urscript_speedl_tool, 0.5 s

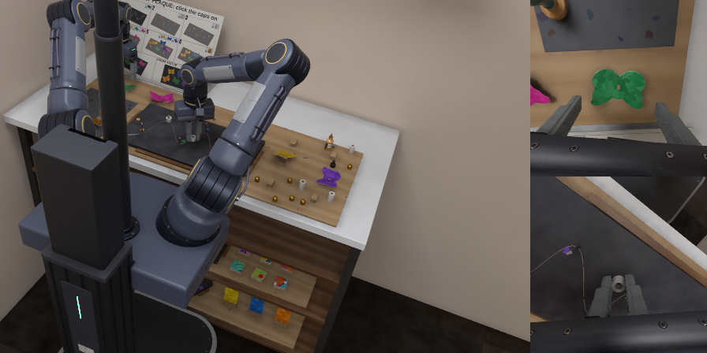R -94 970 1280, 0 100 0, -94 0 -34, 16. L -384 986 1635, 0 100 1, -88 -1 47, 95. Base. Camera 1905, 9 65 75, 99 -13 0

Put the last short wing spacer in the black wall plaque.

speedl(in_tool([-0.085, 0.055, 0.037, 0.00, 0.00, 0.00]), a=5) # right
rq_move(225) # right
speedl(in_tool([0.000, 0.002, 0.001, 0.00, 0.00, 0.00]), a=5) # left
rq_move(36) # left
set_base([0.000, 0.000, 0.000])
